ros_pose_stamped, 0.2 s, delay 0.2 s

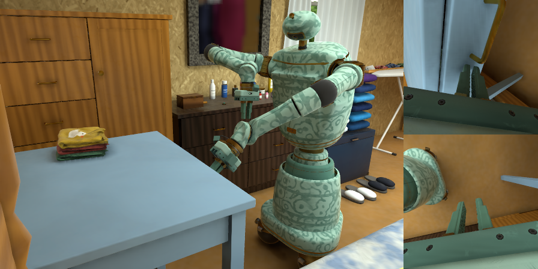R 397 -69 868, 10 10 -99, 99 0 10, 20. L 769 197 753, 76 0 -65, -65 1 -76, 5. Base. Camera 1266 1003 1204, -48 -82 -30, -86 51 -1
right_pose: {position: {x: 0.3967, y: -0.0692, z: 0.8677}, orientation: {x: -0.705, y: -0.705, z: -0.072, w: 0.000}}
right_gripper: {position: 0.0200}
left_pose: {position: {x: 0.7690, y: 0.1967, z: 0.7535}, orientation: {x: -0.638, y: 0.645, z: -0.295, w: 0.299}}
left_gripper: {position: 0.0051}
base: {forward: 0.0000, left: 0.0000, turn_left: 0.000}

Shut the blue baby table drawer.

right_pose: {position: {x: 0.3965, y: -0.0692, z: 0.8678}, orientation: {x: -0.705, y: -0.705, z: -0.072, w: 0.000}}
left_pose: {position: {x: 0.7748, y: 0.1964, z: 0.7546}, orientation: {x: -0.636, y: 0.643, z: -0.300, w: 0.302}}
left_gripper: {position: 0.0077}
base: {forward: -0.0001, left: 0.0000, turn_left: 0.000}
